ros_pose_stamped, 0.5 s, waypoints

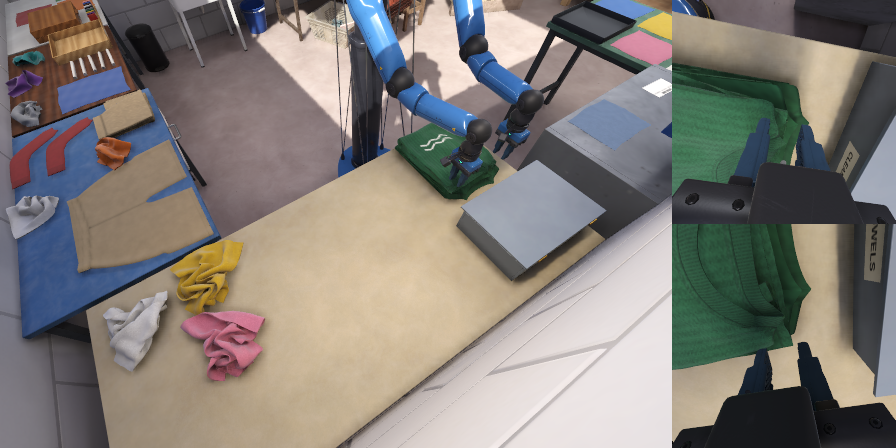R 630 -123 912, 0 0 -100, 100 1 0, 30. L 624 105 911, 0 0 -100, 100 1 0, 30. Base. Camera 1033 -829 1792, -47 23 -85, 52 85 -6
right_pose: {position: {x: 0.6297, y: -0.1233, z: 0.9117}, orientation: {x: -0.704, y: -0.711, z: 0.001, w: 0.002}}
right_gripper: {position: 0.0298}
left_pose: {position: {x: 0.6243, y: 0.1049, z: 0.9113}, orientation: {x: 0.704, y: 0.710, z: 0.000, w: 0.001}}
left_gripper: {position: 0.0304}
base: {forward: 0.0000, left: 0.0000, turn_left: 0.000}

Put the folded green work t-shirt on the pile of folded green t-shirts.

right_pose: {position: {x: 0.4462, y: -0.1202, z: 0.9263}, orientation: {x: -0.703, y: -0.710, z: -0.030, w: -0.029}}
left_pose: {position: {x: 0.4375, y: 0.0934, z: 0.9264}, orientation: {x: 0.703, y: 0.709, z: 0.030, w: 0.030}}
base: {forward: 0.0001, left: 0.0000, turn_left: 0.000}
